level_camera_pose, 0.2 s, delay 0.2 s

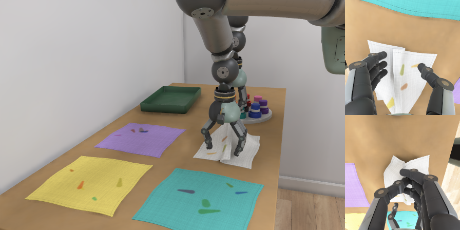R 194 339 1014, 0 100 0, 94 0 -33, 0, tips 0 6 141, 23 4 141, 0 13 151, -23 4 141. L 142 401 855, 0 100 0, -94 0 35, 69, tips 0 44 145, 23 -42 147, 0 -43 147, -23 -43 147. Base. Camera 443, -1 33 95, 100 4 0
R549585504500600500594500467000t500500500i500500500m500500500r500500500 L536600464500600500406500535069t500500500i500500500m500500500r500500500 B500500500

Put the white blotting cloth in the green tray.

Rt500520485m500469486 L535605464500600500406500535070i500500499m500499500r500500499
